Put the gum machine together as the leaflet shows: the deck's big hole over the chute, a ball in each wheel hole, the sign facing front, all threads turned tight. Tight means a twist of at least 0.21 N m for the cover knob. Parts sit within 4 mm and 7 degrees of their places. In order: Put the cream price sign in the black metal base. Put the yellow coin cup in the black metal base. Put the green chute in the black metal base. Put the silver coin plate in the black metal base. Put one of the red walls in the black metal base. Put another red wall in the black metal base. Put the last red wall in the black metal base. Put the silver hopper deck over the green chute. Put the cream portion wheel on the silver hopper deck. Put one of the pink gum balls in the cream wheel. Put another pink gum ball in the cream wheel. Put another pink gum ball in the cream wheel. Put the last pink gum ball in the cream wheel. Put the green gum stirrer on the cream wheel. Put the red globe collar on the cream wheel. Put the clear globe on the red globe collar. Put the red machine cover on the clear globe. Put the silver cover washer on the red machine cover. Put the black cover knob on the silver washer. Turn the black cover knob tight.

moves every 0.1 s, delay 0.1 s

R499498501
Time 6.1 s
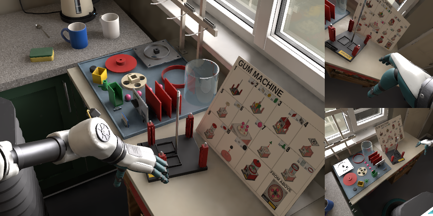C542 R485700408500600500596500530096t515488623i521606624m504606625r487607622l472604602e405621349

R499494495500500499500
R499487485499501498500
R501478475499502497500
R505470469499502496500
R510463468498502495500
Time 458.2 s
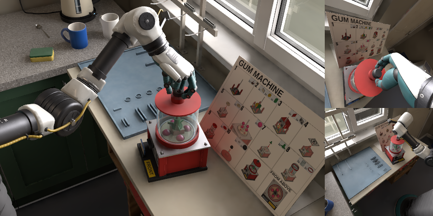C542 R510673462498600501593503464030t507524623i525569625m507570625r490541557l478542551e434664428

R499498499500478499500i499500500r500500505l500500504
Rt502500500l500500503
Rr500498503l500500502
Rt501500500r500500502
Rr500500502l500500502
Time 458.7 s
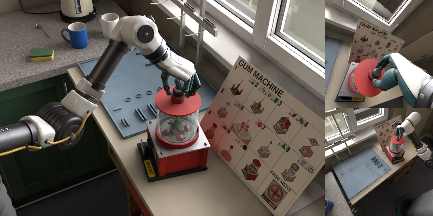C542 R510673462498600501600502500036t514521624i524572625m506572625r490540564l478540557e434670425

Rr500500501
Rt501504500i500496500m500495500l500499501
hold
Ri500496500m500495500
Rt500503500i500496500m500495500
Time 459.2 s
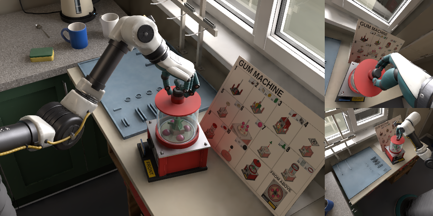C542 R510673462498600501600502499029t515524624i524569625m506568625r490540566l478539559e434670425

Rt500498500i500498500m500495500
Rt500499500i500499500m500499499
Rt501512497i499495498m500495497r500500498l501501499
Rt502523494i499490497m499490495r500500497l501501497
hold
Ri499490497m500489496r500500497
R499498500500507500500t502520494i498489497m500488496r500500497l500500498
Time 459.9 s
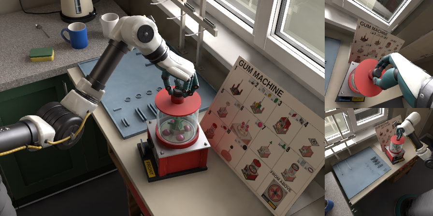C542 R510673462498600501600502499024t515527624i524567625m506565625r490540563l479540557e434671425

R498498500500521500500t502521494i498488497l500500498
R498498501499533500500t502522493r500500497l500501498
R498498500499538500500t504524492m500488495l501501498
R497498500499538500500t507522493m500490496r500501497l500501498
R498498501499537500500t509523493i498489497m499489496l500501498
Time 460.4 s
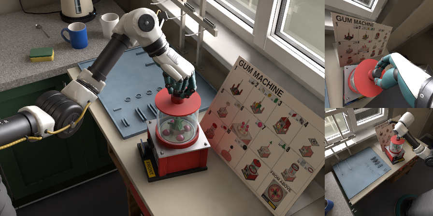C542 R510673462498600501590502456021t509528623i524565625m507563625r490540559l479541554e434664428

R498498501499530500500t512525491i498487496m499487494r500501498l500500498
R498498500500516500500t514527491m499486494r500501498l500501498
Rt517526491i497488496
Rr499501499
Rt519526490r499502499
Rt514520494i498490497m499489496r500501500
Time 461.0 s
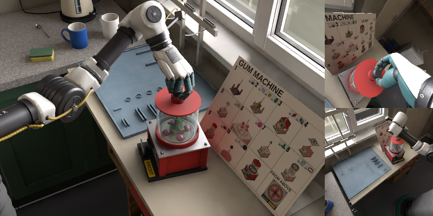C542 R510673462498600501571502429019t506530623i524564625m507564625r490542556l478542551e436653431

Rt505507499i499497499m500496499
R498498501t500499500i500501500m500501500r501499500
Rt500497500i500503500m500503500r500499500
Rt501495500i500505500m500505500
Rt506490501i500510500m500509500r500499504l500498503
Rt508491501i499509500m500509499r500499504l500499503
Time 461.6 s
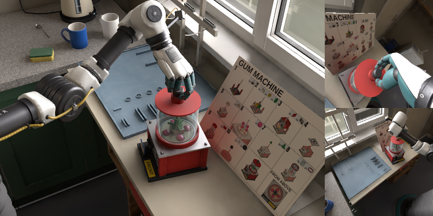C542 R510673462498600501571502429027t506526623i525568625m507568625r490542556l478542551e436653431

Rt507495501i499505500m500505500r500499507l501498506
Rt505499500l500499504
Rt502500501r500500504l500500503
Rl500500502
Rt501500500r500500502
hold
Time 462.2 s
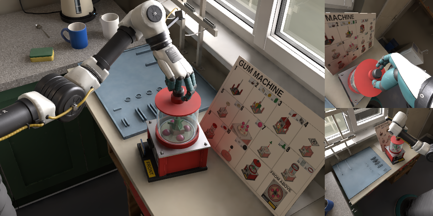C542 R510673462498600501570502429041t514519625i524575625m507575625r491540564l478540558e436653431

Rl500500501
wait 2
R498498500500498500500t500502500m499499500l501499501
R498498499500494500500t501511499i499495500m499494499r499500499l501500499
R498498500500480500500t500503500i500499500m500498499r499500500l501499500
R498498500501467500500t501513497i499494499m500493498r500500498l500500499
R499498499501457499500t500497501i500500501m500501501r500500501l500500501
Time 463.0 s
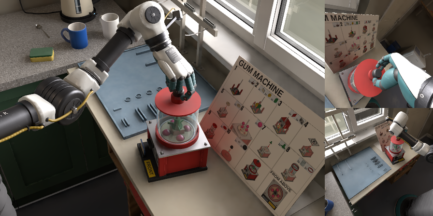C542 R510673462497600501578503438032t515525624i523572625m506571625r490540565l479539559e435657430

R499498499501451499500i500500501l500500501
R499498499501459499500t499494502
R499498500500478499500t499497500
Rt500499500
R498498501500499500500
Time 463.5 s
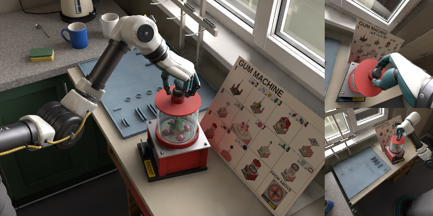C542 R510673462498600501600502499036t515521625i523572626m506572625r490540566l479539560e434670425

hold
hold
Rt500506500i500494500m500495500
hold
Rt500506500i500494500m500495500
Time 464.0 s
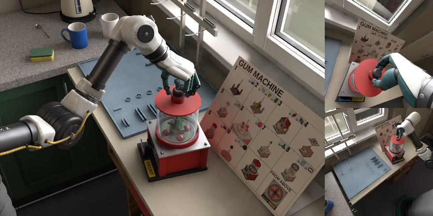C542 R510673462498600501600502500034t515522625i523571626m506571626r490540566l479539560e434670424

Rt500500499i500498500m500495500
Rm500495500
Rt500502499i500497499m500499499
Rt501517496i499491497m500494497r500500499l500500499
Rt502528492i498486496m500489495r500500497l501500497
R497498500500501500500t503529491i498486496m500488495
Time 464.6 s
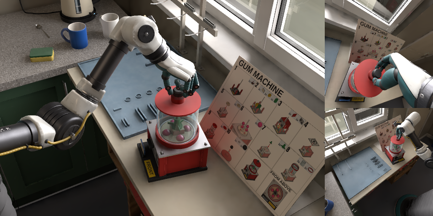C542 R510673462498600501600502500025t515526624i524566625m506565625r490540566l479539559e434670424

R498498500500508500500i498486496r500500497
R498498500500515500500t502528490i498485495m499487494r500500497l501500497
R498498500499521500500t503528490i498484495
R498498500499524500500t505532487i497483494m499484493r500500497
R498498499499525500500t508535485i497482493m499483492r500500497l500500498
